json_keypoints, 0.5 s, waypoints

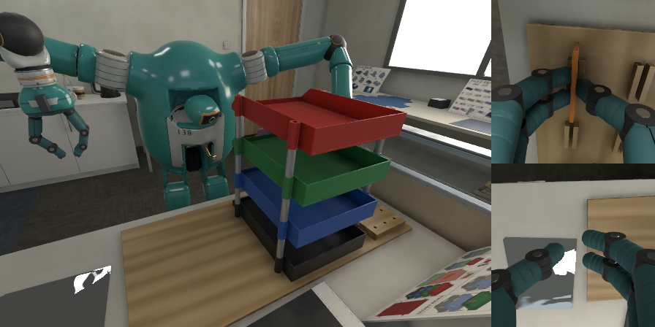R 334 -328 280, -1 6 -100, -14 99 6, 15, tips 0 -17 145, 12 16 146, -12 16 146. L 279 477 41, -8 -1 -100, 99 14 -8, 0, tips 0 9 146, 12 -7 147, -12 -7 147. Base. Camera 947 -125 516, -83 32 -46, 35 94 2
{"right": {"points": [335.2, -335.5, 399.6, 336.4, -345.6, 278.7, 331.6, -310.6, 280.9], "thumb": [0.0, -16.5, 145.1], "index": [11.5, 16.0, 146.4], "middle": [-11.5, 16.0, 146.4]}, "left": {"points": [288.3, 478.5, 160.5, 288.4, 478.3, 40.1, 268.7, 475.6, 41.7], "thumb": [0.0, 9.1, 145.6], "index": [11.5, -7.5, 146.6], "middle": [-11.5, -7.3, 146.7]}, "base": [0.0, 0.0, 0.000]}

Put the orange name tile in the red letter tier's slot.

{"right": {"thumb": [0.0, -16.2, 145.0], "index": [11.5, 15.9, 146.4], "middle": [-11.5, 16.6, 146.4]}, "left": {"points": [285.9, 479.6, 233.9, 289.1, 477.7, 113.5, 269.2, 475.1, 114.7], "thumb": [0.0, -16.4, 129.9], "index": [11.5, 12.1, 136.1], "middle": [-11.5, 12.2, 136.1]}, "base": [0.2, 0.0, 0.000]}
